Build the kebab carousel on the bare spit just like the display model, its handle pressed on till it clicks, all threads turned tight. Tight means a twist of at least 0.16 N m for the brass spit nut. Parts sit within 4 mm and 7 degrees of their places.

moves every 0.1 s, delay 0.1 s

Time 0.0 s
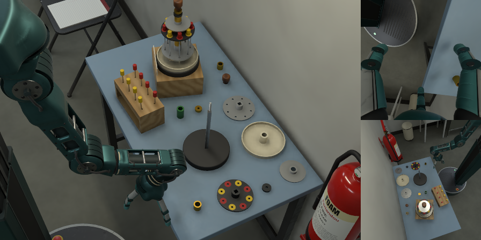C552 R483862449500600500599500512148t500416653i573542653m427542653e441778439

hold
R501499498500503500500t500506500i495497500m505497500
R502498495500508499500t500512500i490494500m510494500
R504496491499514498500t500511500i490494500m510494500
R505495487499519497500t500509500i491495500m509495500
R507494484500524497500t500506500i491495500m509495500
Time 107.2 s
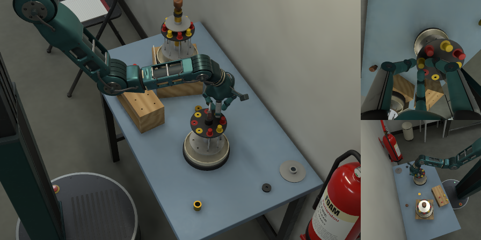C552 R537824519502600500409502459023t500480652i517510652m483510652e453775507

R495479524501485503500
R481485533501481503500
R465492538502480503500
R454496535502483502500
R448496531501486501500
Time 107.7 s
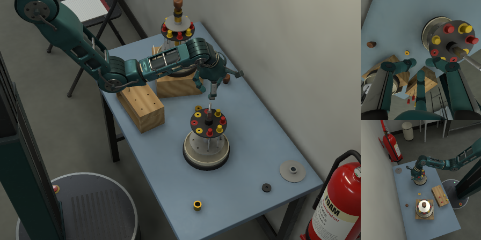C552 R524816535498600502426500433025t500479652i518510652m482510652e449776511

R445497527500488501500
R444498525500490501500
R444498523500491501500
R443499522500491501500
R443500520499491500500
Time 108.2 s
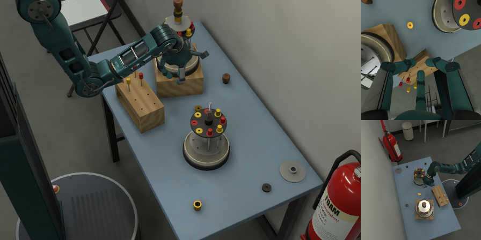C552 R498814547498600502439500421025t500479652i518510652m482510652e433782511

R442501518499490500500
R443501517500490499500
R445503516500490499500
R450507514500491500500
R458510511500492500500
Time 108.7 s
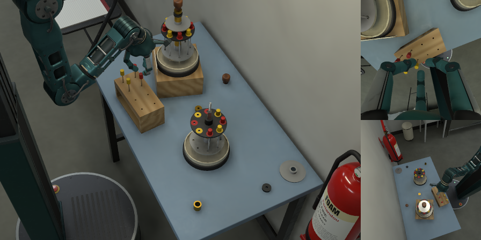C552 R468815557500600500454500411025t500479652i518510652m482510652e414784505

R472512508500494500500
R484513505
R493509502501499501500
hold
hold
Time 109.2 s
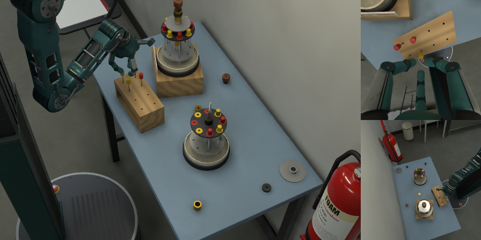C552 R457821560500600500461500408025t500479652i518510652m482510652e408784498

hold
R500510500
R500520500
R500524500
R500522500t500502500i499499500m502499500
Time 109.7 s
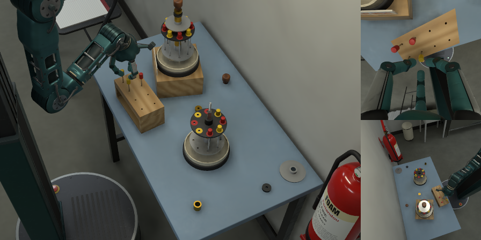C552 R457826560500600500461500408025t500479652i518510652m482510652e407784497

R500518500t500504500i497498500m504498500
R500514500
R500507500t500504500i497498500m504498500
Rt500504500i496498500m504498500
R500500500t500504500m504498500
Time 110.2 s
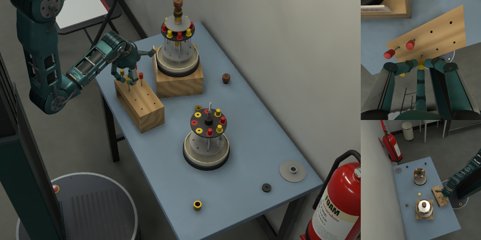C552 R457833560500600500461500408016t500484652i515509652m487508652e406784496

Rt500504500i496498500m504498500
Rt500504498i494497497m506497497
Rt500514492i481489488m519489487
Rt500523485i471483477m529483476
Rt500525483i468482473m532482472
R500498500m531482474
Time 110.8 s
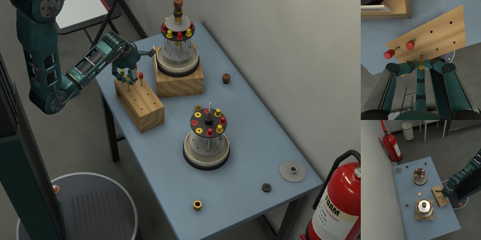C552 R457833560500600500461500408009t500488651i512507652m490506652e406784496

R500489500i469482474
R500479500
R500468499
R500460499
R501456499
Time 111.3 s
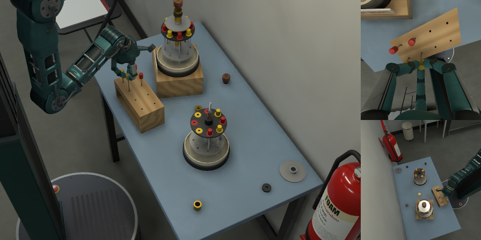C552 R457825560500600500461500408008t500489651i512507651m490506651e407784497

R503456497
R513460487499505500500
R526465476499511500500
R537474467500515500500
R543482461500517500500
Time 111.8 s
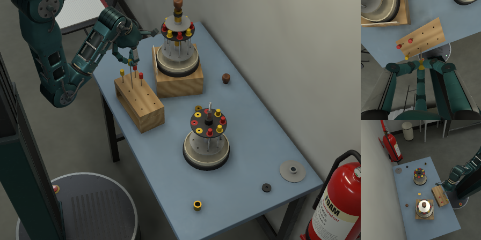C552 R462804554500600500454500411008t500489651i512507651m490506651e413784504

R545487459499518500500
R546487459499519500500
R546487459499519500500
R545488459499518499500
R545488458499518499500
